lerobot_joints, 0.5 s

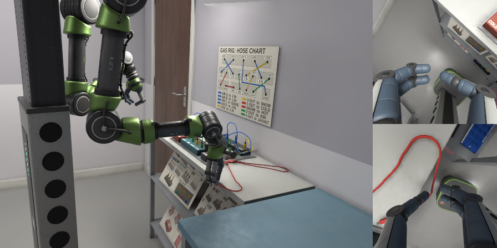R joints 17 -16 109 28 -64 131, 411 -276 873, 1 -2 -100, -90 -43 0, 22, tips 0 -20 146, 12 19 147, -12 19 147. L joints 26 -14 140 27 -110 100, 359 341 1058, 11 33 -94, 48 -84 -24, 16, tips 0 17 130, 12 -16 131, -12 -16 130. Torso joints 743. Base. Camera -262 -1037 1334, 55 80 -24, 83 -56 3
{"right_j1.pos": 17.1, "right_j2.pos": -16.2, "right_j3.pos": 109.5, "right_j4.pos": 28.2, "right_j5.pos": -63.8, "right_j6.pos": 131.2, "right_grip.pos": 17, "right_thumb_x.pos": 0.0, "right_thumb_y.pos": -20.0, "right_thumb_z.pos": 145.5, "right_index_x.pos": 11.5, "right_index_y.pos": 19.0, "right_index_z.pos": 146.7, "right_middle_x.pos": -11.5, "right_middle_y.pos": 18.6, "right_middle_z.pos": 146.7, "left_j1.pos": 25.8, "left_j2.pos": -14.0, "left_j3.pos": 140.4, "left_j4.pos": 27.2, "left_j5.pos": -109.5, "left_j6.pos": 100.2, "left_grip.pos": 13, "left_thumb_x.pos": 0.0, "left_thumb_y.pos": 17.1, "left_thumb_z.pos": 129.8, "left_index_x.pos": 11.5, "left_index_y.pos": -16.0, "left_index_z.pos": 130.7, "left_middle_x.pos": -11.5, "left_middle_y.pos": -16.1, "left_middle_z.pos": 130.5, "t1.pos": 742.9, "forward.pos": 0.0, "left.pos": 0.0, "turn_left.pos": 0.0}

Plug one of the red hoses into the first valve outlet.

{"right_j1.pos": 17.6, "right_j2.pos": -16.7, "right_j3.pos": 107.8, "right_j4.pos": 28.9, "right_j5.pos": -62.2, "right_j6.pos": 129.5, "right_grip.pos": 17, "right_thumb_x.pos": 0.0, "right_thumb_y.pos": -19.6, "right_thumb_z.pos": 145.3, "right_index_x.pos": 11.5, "right_index_y.pos": 18.4, "right_index_z.pos": 146.5, "right_middle_x.pos": -11.5, "right_middle_y.pos": 18.8, "right_middle_z.pos": 146.6, "left_j1.pos": 25.8, "left_j2.pos": -14.0, "left_j3.pos": 140.4, "left_j4.pos": 27.2, "left_j5.pos": -109.5, "left_j6.pos": 100.2, "left_grip.pos": 13, "left_thumb_x.pos": 0.0, "left_thumb_y.pos": 17.6, "left_thumb_z.pos": 130.0, "left_index_x.pos": 11.5, "left_index_y.pos": -15.5, "left_index_z.pos": 131.1, "left_middle_x.pos": -11.5, "left_middle_y.pos": -15.3, "left_middle_z.pos": 130.9, "t1.pos": 742.9, "forward.pos": 0.0, "left.pos": 0.2, "turn_left.pos": 0.0}
